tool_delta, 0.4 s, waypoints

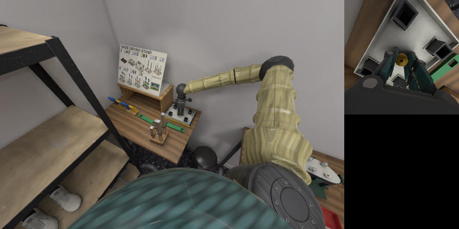R 70 709 659, 0 100 0, -9 0 -100, 25. Base. Head -25 48. Camera 754, 0 74 67, 100 0 0

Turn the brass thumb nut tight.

R500500499500500497512 B500500500 E500500
